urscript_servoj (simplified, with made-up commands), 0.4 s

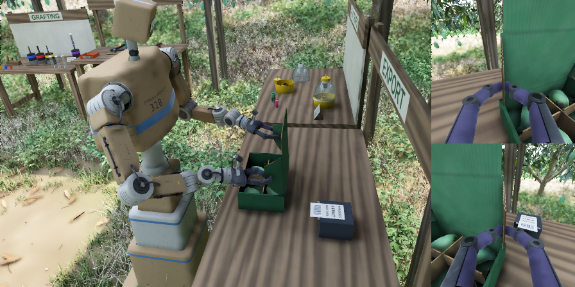R joints 30 36 -71 95 30 -22 133, 546 -162 172, 92 34 -19, 35 -94 0, 0, tips 0 -6 144, 0 6 144. L joints 5 11 -18 96 -5 -18 103, 545 157 171, 92 -34 -19, -35 -94 0, 0, tips 0 6 145, 0 -6 144. Torso joints 584. Base. Camera 674 -1210 921, -25 83 -49, 97 24 -9
right: servoj([0.5174, 0.6244, -1.2319, 1.6601, 0.5196, -0.3807, 2.3252])
right: rq_move(255)
right: set_thumb([0.000, -0.006, 0.144])
right: set_index([0.000, 0.006, 0.144])
left: servoj([0.0839, 0.1871, -0.3157, 1.6835, -0.0878, -0.3067, 1.7896])
left: rq_move(255)
left: set_thumb([0.000, 0.006, 0.145])
left: set_index([0.000, -0.006, 0.144])
set_torso([0.584])
set_base([0.000, 0.000, 0.0000])

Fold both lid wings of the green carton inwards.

right: servoj([0.4132, 0.4729, -1.2858, 1.5812, 0.7793, -0.3231, 2.1602])
right: set_thumb([0.000, 0.019, 0.128])
right: set_index([0.000, -0.029, 0.120])
left: servoj([-0.0172, 0.0702, -0.3823, 1.6346, 0.0958, -0.1401, 1.6283])
left: set_thumb([0.000, -0.020, 0.128])
left: set_index([0.000, 0.029, 0.120])
